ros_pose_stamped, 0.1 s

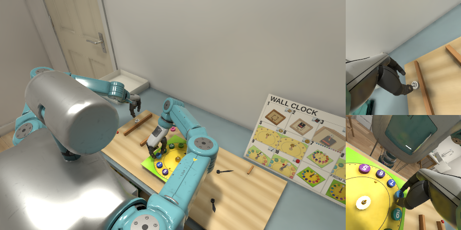R 431 68 66, 0 0 -100, -97 25 -1, 11, tips 15 28 124, 16 63 125, 6 45 63. L 567 348 79, 0 -1 -100, -94 -34 0, 21, tips 15 -21 125, 15 -72 125, 6 -43 74. Base. Camera -8 -421 801, 58 52 -62, 64 -77 -4
right_pose: {position: {x: 0.4308, y: 0.0677, z: 0.0660}, orientation: {x: -0.610, y: 0.792, z: -0.003, w: 0.000}}
right_gripper: {position: 0.0114}
right_thumb: {thumb_x: 0.0154, thumb_y: 0.0275, thumb_z: 0.1242}
right_index: {index_x: 0.0156, index_y: 0.0627, index_z: 0.1251}
right_middle: {middle_x: 0.0062, middle_y: 0.0452, middle_z: 0.0634}
left_pose: {position: {x: 0.5672, y: 0.3477, z: 0.0790}, orientation: {x: 0.818, y: -0.575, z: 0.001, w: 0.003}}
left_gripper: {position: 0.0209}
left_thumb: {thumb_x: 0.0145, thumb_y: -0.0214, thumb_z: 0.1247}
left_index: {index_x: 0.0150, index_y: -0.0715, index_z: 0.1250}
left_middle: {middle_x: 0.0061, middle_y: -0.0432, middle_z: 0.0741}
base: {forward: 0.0000, left: 0.0000, turn_left: 0.000}

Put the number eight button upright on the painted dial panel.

right_pose: {position: {x: 0.4309, y: 0.0676, z: 0.0602}, orientation: {x: -0.610, y: 0.793, z: -0.003, w: 0.000}}
right_gripper: {position: 0.0000}
right_thumb: {thumb_x: 0.0163, thumb_y: 0.0408, thumb_z: 0.1203}
right_index: {index_x: 0.0175, index_y: 0.0499, index_z: 0.1212}
right_middle: {middle_x: 0.0062, middle_y: 0.0452, middle_z: 0.0633}
left_pose: {position: {x: 0.5672, y: 0.3476, z: 0.0791}, orientation: {x: 0.818, y: -0.575, z: 0.001, w: 0.003}}
left_gripper: {position: 0.0213}
left_thumb: {thumb_x: 0.0147, thumb_y: -0.0213, thumb_z: 0.1248}
left_index: {index_x: 0.0148, index_y: -0.0715, index_z: 0.1250}
left_middle: {middle_x: 0.0057, middle_y: -0.0432, middle_z: 0.0736}
